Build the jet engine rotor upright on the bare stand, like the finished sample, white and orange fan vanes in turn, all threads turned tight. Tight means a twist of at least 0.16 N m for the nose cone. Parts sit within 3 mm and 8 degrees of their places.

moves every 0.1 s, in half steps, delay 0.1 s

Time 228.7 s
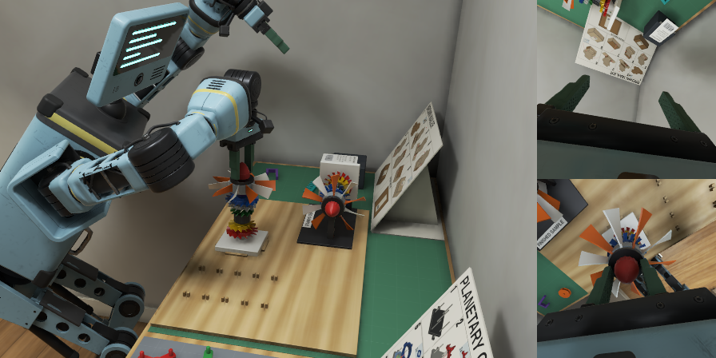C523 R487627550500600500463500407043e453594484 L511562616571570508489500599110e438572660

R500500500500390500500e508514502
R500500500498392499500e504504502
R500500500500390500500
R500500500500388500500e506512501
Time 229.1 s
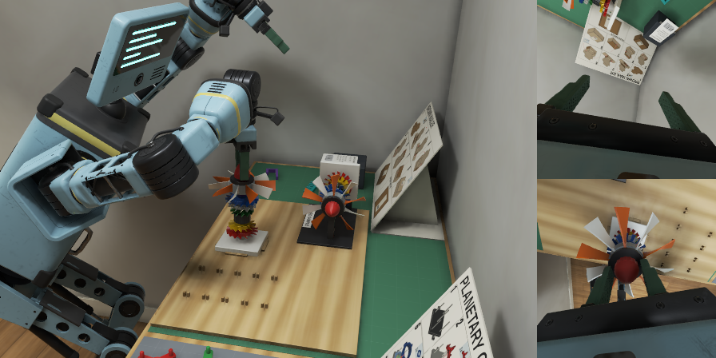C523 R487627550500600500532500405043e455596485 L511562616571570508489500599110e438572660

R500502500500386500500
R500500500501386498500
R500500500501386498500e508516502
R501500498500386500500
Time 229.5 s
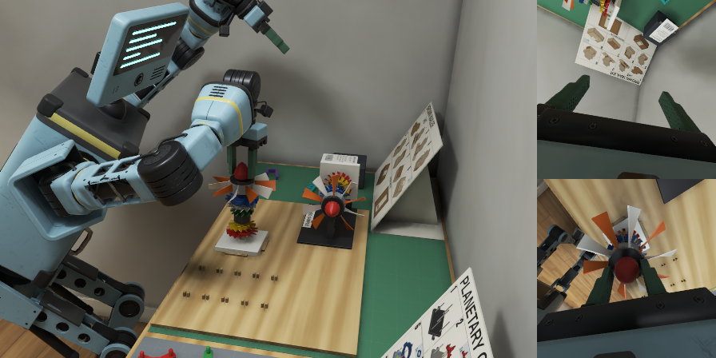C523 R487628550500600500592500461043e457599485 L511562616571570508489500599110e438572660

R500500500500386500500
R500500500500388500500e509516505
R500500500501388498500
R500500500501388498500
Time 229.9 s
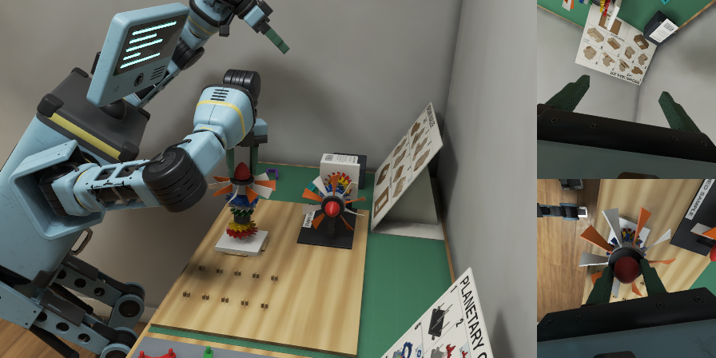C523 R487627550500600500591500542043e458603486 L511562616571570508489500599110e437572660

R500500500500388500500e507514504
R500500500498390499500e502504501
R500500500498392499500e503502504
R500500500500392500500e498496499
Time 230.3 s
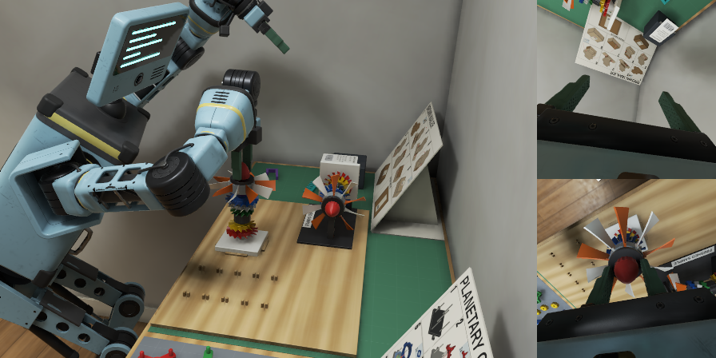C523 R487628550500600500531500595043e460605486 L511562616571570508489500599110e438572660

R500500500500392500500e496492498
R500500500501390498500
R500500500500404500500e500500500
R500500500500432500500e491482495
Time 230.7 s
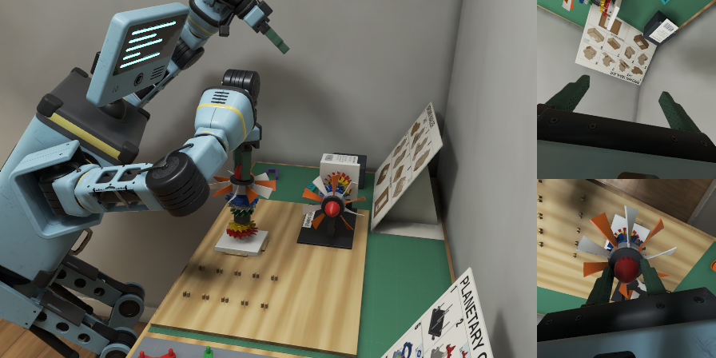C523 R487627550500600500454500589043e460606486 L511562616571570508489500599110e438572660

R500500500500462500500
hold
hold
R500500500500504500460e496492498
